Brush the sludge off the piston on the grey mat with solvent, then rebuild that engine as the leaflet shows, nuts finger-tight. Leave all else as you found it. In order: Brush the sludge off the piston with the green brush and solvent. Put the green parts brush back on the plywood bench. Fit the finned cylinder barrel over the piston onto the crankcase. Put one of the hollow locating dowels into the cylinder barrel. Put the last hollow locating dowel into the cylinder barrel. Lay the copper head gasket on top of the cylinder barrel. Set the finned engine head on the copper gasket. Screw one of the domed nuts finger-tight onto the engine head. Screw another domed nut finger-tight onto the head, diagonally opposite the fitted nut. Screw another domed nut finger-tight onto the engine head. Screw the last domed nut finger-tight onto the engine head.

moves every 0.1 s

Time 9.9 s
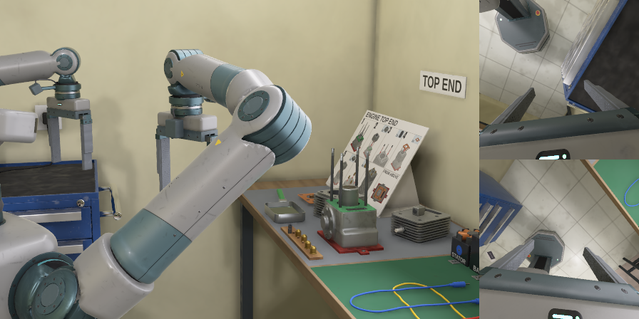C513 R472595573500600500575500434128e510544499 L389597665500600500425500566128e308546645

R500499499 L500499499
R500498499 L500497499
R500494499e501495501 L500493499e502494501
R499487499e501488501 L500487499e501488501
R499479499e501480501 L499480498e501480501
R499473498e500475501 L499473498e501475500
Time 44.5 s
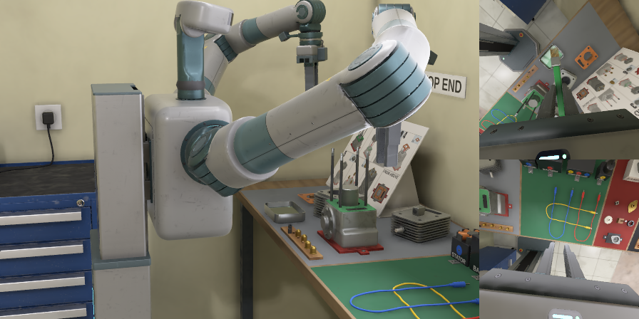C513 R570573558500600500522500403024e549526479 L550566720503600498534501594017e483524767

L468501588504455513500e470519515
L468505586503455514500e472521514
L468513583501455514500e473518511
L471529575500455514500e474522511
L474546566498455513500e477528512
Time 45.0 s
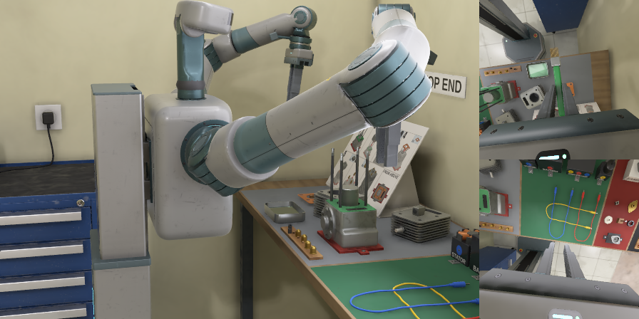C513 R570573558500600500522500403024e549526479 L538571753485599494471502596017e470532772

L479562553497455512500e481535513
L483573542495455511500
L488581530493455510500
L491584521492455509500
L494586513491455508500
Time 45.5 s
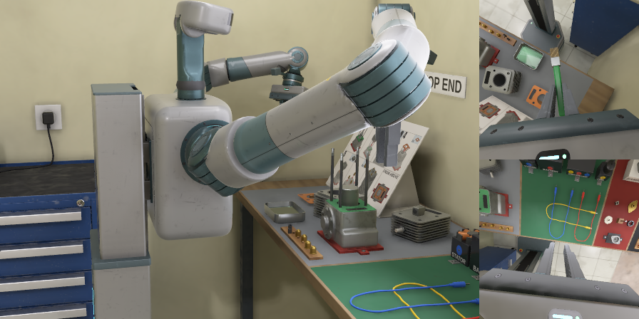C513 R570573559500600500522500403024e549526479 L533599768480595475423501564017e462549778

L496586507490456506500e480538506
L499584503489457504500
L501580501489459502500
L502568500491467501500
L502554500494475500500
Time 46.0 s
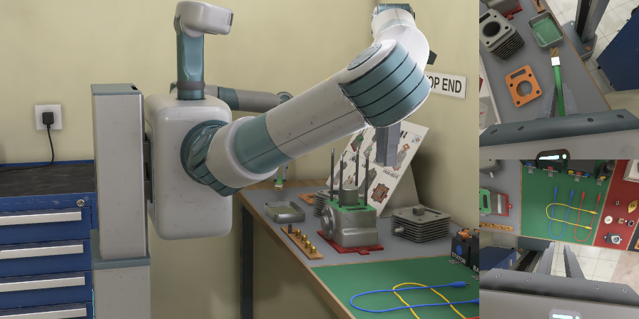C513 R570573559500600500522500403024e549526479 L532635770496588452400500507017e454564779

L501538499497486500500
L500526498499493500500e497510501
L500514498e501506501
Le501504501
L500501499
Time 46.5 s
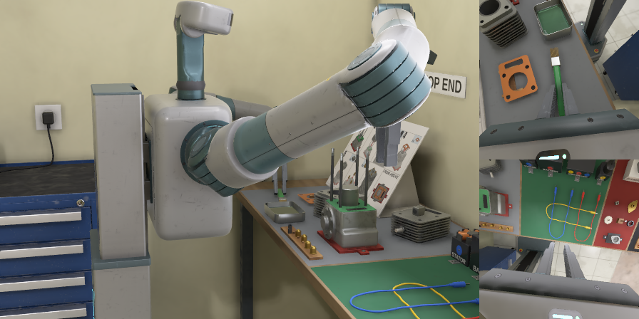C513 R570573559500600500522500403024e549526479 L533645770501587450400499497017e452568779

hold
hold
hold
L499499499500500500529
hold
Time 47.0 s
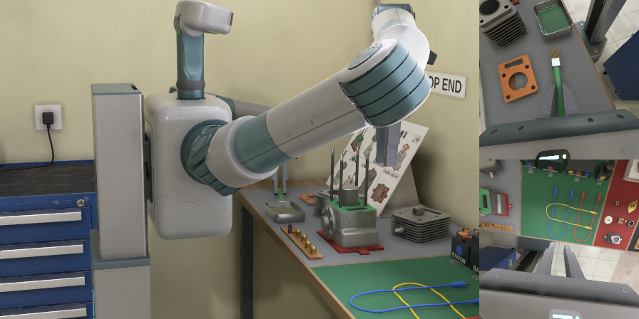C513 R570573559500600500522500403024e549526479 L533645770501587450400500498031e452568780

hold
hold
L499489499500501500500
L499473499501503500500
L501456495503515499500
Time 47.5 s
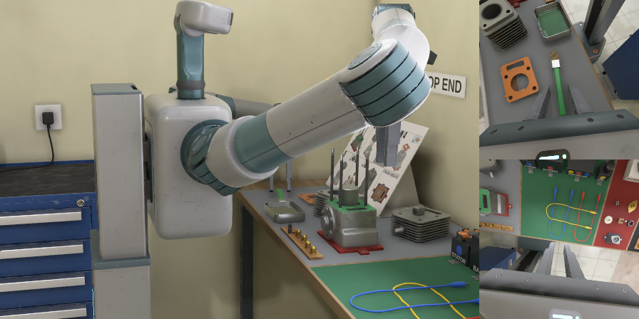C513 R570573559500600500522500403024e549526479 L533640770500587450400500499046e452568779

L504443488507536498500
L505448485508542498500
L504465489507532499500
L501484494
hold
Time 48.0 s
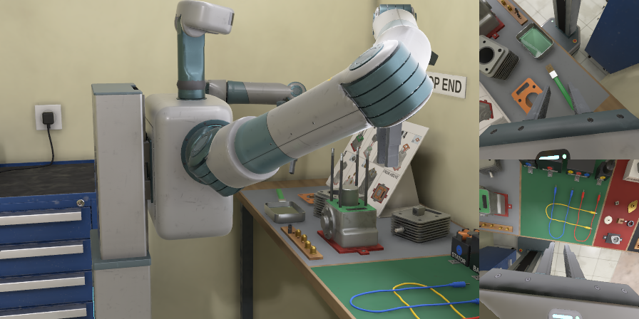C513 R570573558500600500522500403024e549526479 L534625766484591461408500538046e461562779

hold
hold
hold
hold
L500499498
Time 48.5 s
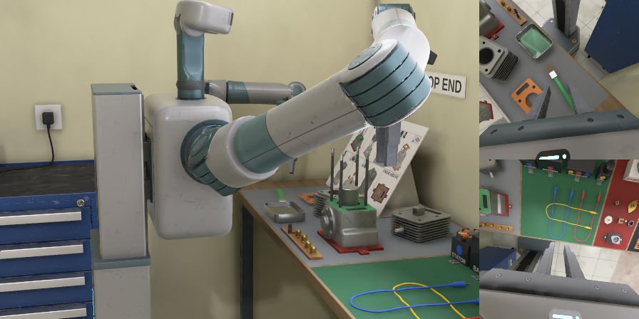C513 R570573559500600500522500403024e549526479 L534625766483591461408500539046e461561779

L500499497
hold
hold
hold
hold
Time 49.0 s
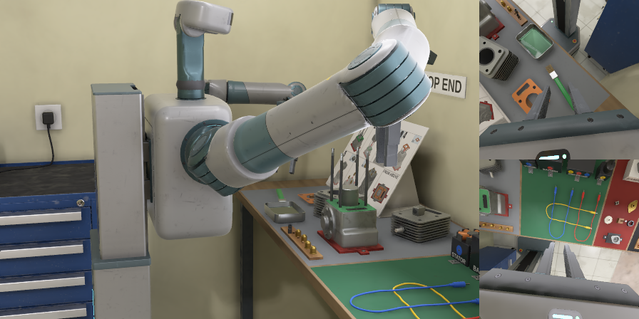C513 R570573559500600500522500403024e549526479 L534625766483591461408500539046e461561779

L508491484503520498540
L518485470506540496540
L530484454509559492540
L537489447509566490540
L540494443507569488528
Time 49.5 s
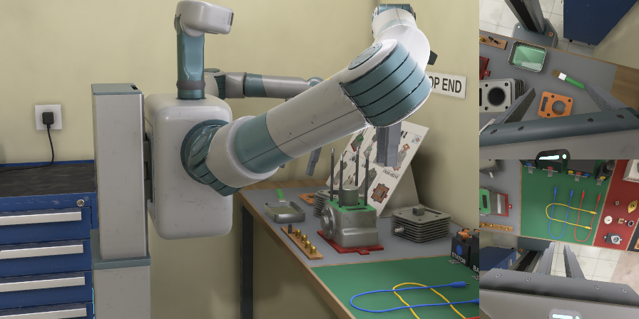C513 R570573558500600500522500402024e549526479 L544621752474595485450500586128e475555778

L541497441505569487500e557478484
L543499440501569486500e554481482
L544500439499569486500e549484482
L545501437495569487500e546491482
L544503437493568488500e542496483
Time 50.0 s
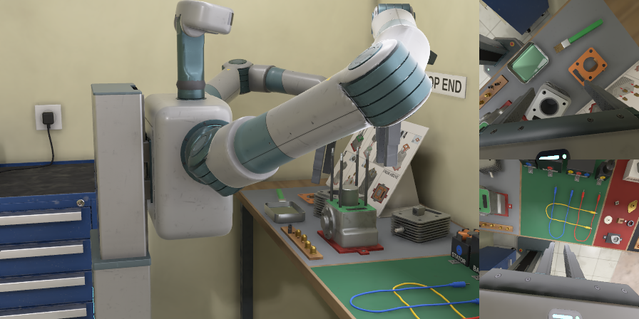C513 R570573558500600500522500403024e549526479 L563621727489599505545500589128e497547771

L538506443492561490500
L531508453492550492500
L519507470494533494500
L509504485
hold
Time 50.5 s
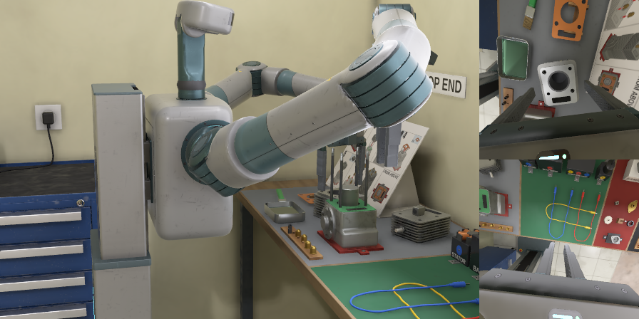C513 R570573558500600500522500403024e549526479 L573624712499600500586500551128e508549767

hold
hold
hold
hold
hold
